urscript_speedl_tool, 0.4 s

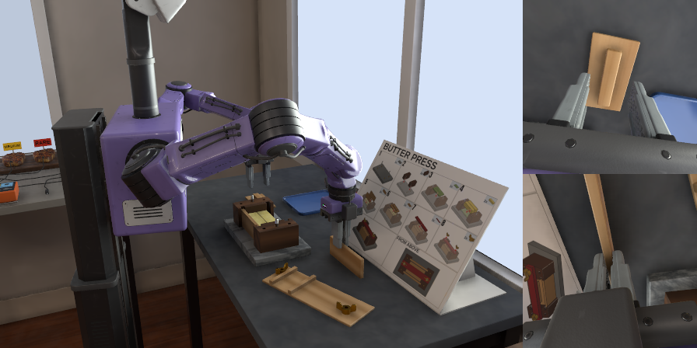R 184 595 1151, 0 100 0, -92 0 -40, 9. L -28 582 1565, -1 100 0, 93 1 37, 46. Base. Camera 651, -1 33 94, 100 3 0

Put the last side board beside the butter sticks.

speedl(in_tool([-0.068, 0.025, -0.100, 0.00, 0.00, 0.02]), a=5) # right
rq_move(255) # right
speedl(in_tool([0.000, 0.000, 0.000, 0.00, 0.00, 0.00]), a=5) # left
rq_move(129) # left
set_base([0.000, 0.000, 0.000])
